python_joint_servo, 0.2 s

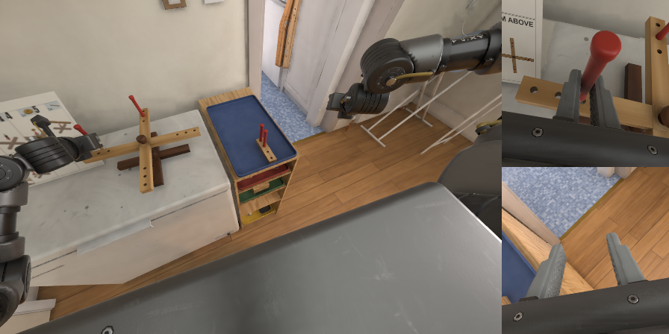R joints 122 62 -132 130 -74 -46 5, 512 -486 1080, 64 -37 -67, -50 -86 0, 46. L joints 36 37 -15 100 -57 -58 -97, 682 370 1026, 81 3 -59, 5 -100 1, 12. Torso joints 802. Base. Head -19 57. Camera 117 -23 1485, 52 -18 -84, -32 -95 0
right.servo_j([2.124, 1.080, -2.309, 2.277, -1.299, -0.795, 0.094])
right.gripper.move(0.046)
left.servo_j([0.626, 0.647, -0.261, 1.752, -0.995, -1.008, -1.695])
left.gripper.move(0.012)
torso.move(0.802)
base.move(0.000, 0.000, 0.000)
head.move(-0.327, 0.994)

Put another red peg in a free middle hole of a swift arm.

right.servo_j([2.124, 1.081, -2.309, 2.276, -1.298, -0.795, 0.092])
left.servo_j([0.599, 0.675, -0.278, 1.711, -0.867, -0.999, -1.774])
left.gripper.move(0.000)
